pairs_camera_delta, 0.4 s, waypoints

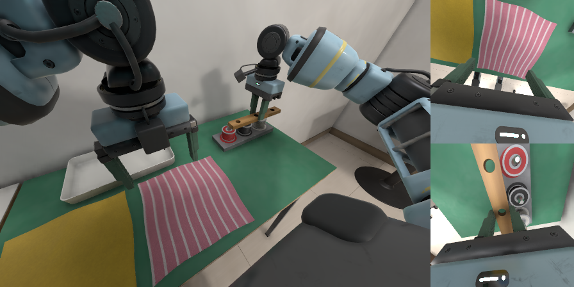R 146 -104 503, -1 75 66, -50 -57 65, 31. L -96 42 266, 0 74 67, 85 -35 39, 110. Base. Camera 1147, 0 -74 -67

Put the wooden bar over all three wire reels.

R: position x=-21 y=-20 z=+31 rotation rx=+0.1 ry=+0.1 rz=+0.0 grip=-31 | L: position x=+0 y=+0 z=+0 | base forward=+0 left=+0 turn_left=+0.0
